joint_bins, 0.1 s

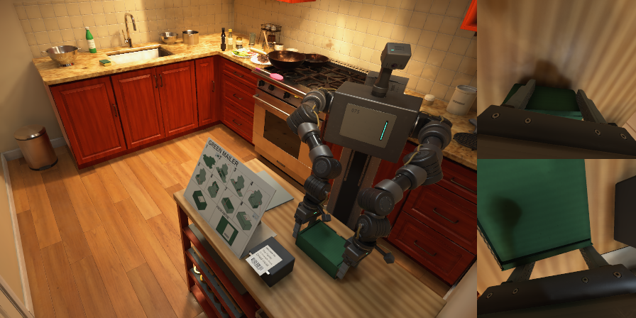R joints 102 -5 -124 61 -62 18 88, 655 -48 34, 17 -3 -99, 93 -32 17, 80. L joints 97 1 -124 38 -62 28 26, 726 150 34, 15 -9 -98, 93 -33 17, 80. Torso joints 655. Base. Camera 1447 141 924, -69 -43 -58, -55 84 3

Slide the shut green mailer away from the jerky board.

130 131 129 132 127 127 129 185 129 128 127 126 127 131 126 184 128 128 128 128
